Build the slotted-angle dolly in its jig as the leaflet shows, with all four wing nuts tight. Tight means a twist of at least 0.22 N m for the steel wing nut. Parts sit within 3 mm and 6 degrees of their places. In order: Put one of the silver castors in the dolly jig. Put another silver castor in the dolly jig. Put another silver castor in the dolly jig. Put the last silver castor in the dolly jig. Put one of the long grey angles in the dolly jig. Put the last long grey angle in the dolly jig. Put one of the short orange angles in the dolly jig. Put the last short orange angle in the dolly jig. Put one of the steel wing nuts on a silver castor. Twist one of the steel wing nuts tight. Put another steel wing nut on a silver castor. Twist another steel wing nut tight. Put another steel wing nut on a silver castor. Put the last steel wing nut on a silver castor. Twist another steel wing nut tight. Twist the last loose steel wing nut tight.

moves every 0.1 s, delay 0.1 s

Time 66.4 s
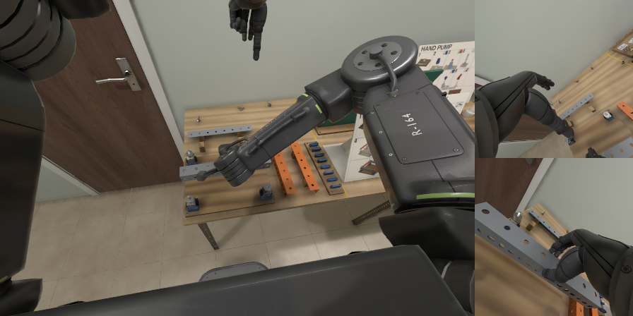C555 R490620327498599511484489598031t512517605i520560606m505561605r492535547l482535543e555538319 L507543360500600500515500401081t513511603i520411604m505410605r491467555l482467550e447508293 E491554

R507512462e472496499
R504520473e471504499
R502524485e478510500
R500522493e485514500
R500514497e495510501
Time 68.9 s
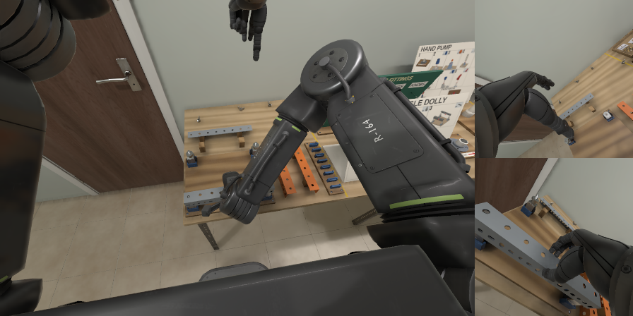C555 R492632313498600509484491598031t512518604i520560606m505561605r491536547l482535543e541541319 L507544360500600500515500401081t513511603i520411604m505410605r491467555l482467550e447508294 E491554

R500502499
R500504499
R500505499
R500504499
hold
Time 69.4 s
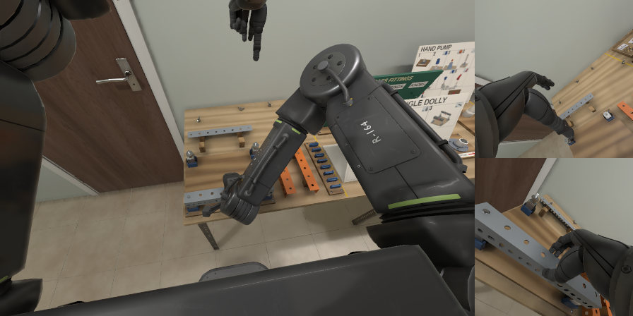C555 R492634313497600509485490598031t512518604i520560606m505561605r491536547l482535543e541543319 L507544360500600500515500401081t513511603i520411604m505410605r491467555l482467550e447508294 E491554

hold
hold
Rt503526492m499488496
hold
hold
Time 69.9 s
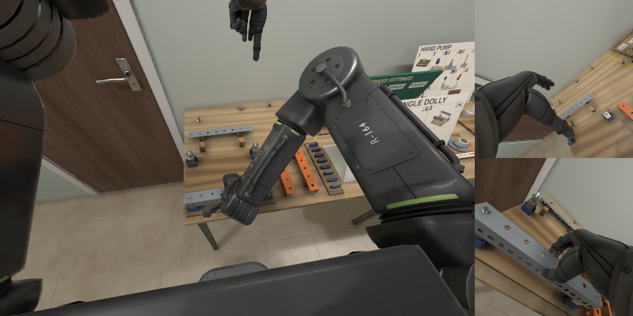C555 R492635313497600509485490598031t512517604i520560606m505561605r491536547l482535543e541543319 L507544360500600500515500401081t513511603i520411604m505410605r491467555l482467550e447508294 E491554

R500501498 L495506497t500495501i500508501m500506500
R500503498 L489513495t500489501i500514501m500511500e487499500
R499505499 L481524492t500489501i500514501m500512500e479495496
R499504499 L474532490499500500500t500487500i500511500m500512500e475491493
R499502499 L467541488t500495500i500504500m500505500e469496495
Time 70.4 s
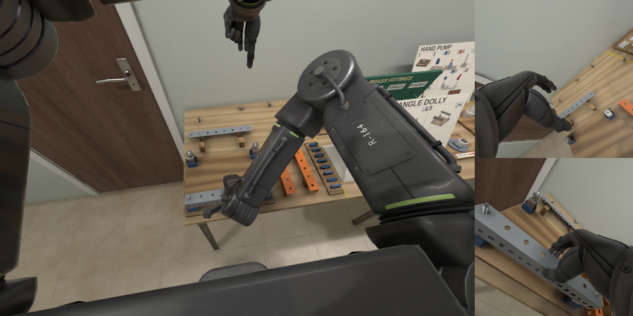C555 R492636313497600509485491598031t512517604i520560606m505561605r491536547l482535543e541545319 L503549359500600500515500401064t513500605i520425606m505421605r491467555l482467550e444508293 E491554

R500501499t502520495i499490498m500491498 L463547487t500495500i500503500m500505500e464503497
Rt501507499i500496499m500497499 L460551487498500500500t500495500i500502500e461511500
R500498499t500499500i500501500m500501500 L459553487t501482499i500508500m500508499r500499498l500500498e462515500
R500487499t500499500e502487499 L459553486498500500500t500497500i500501500m500501500r500499500l501500500e464517500
R501475500500499500500e507476499 L460553486498499500500t500502500m500501500e465519499
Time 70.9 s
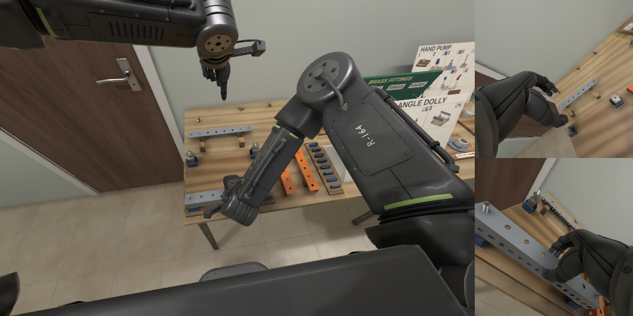C555 R492637313497600509485490598034t512515605i520562606m505562605r491536547l482535543e541545320 L487570354500600498515499401042t513486604i520432606m505430605r491466555l482467549e429509292 E491554

R507463506500497500500t500500499i500501500m500501500e518463498 L460553485r500500501l500500501e467521499
R516459513499495500500t500496500i500504500m500504500r500500501l500500501e533456495 L460553486498500500500e469522498
R528458524499492499500t500496500r501497503l501497503e551450490 L461553486
R537459532498490499500t500497501r500498505l500499503e571455484 L461553487498500500500
R543459536498488499500r500499503l500498505e589468476 L461552486
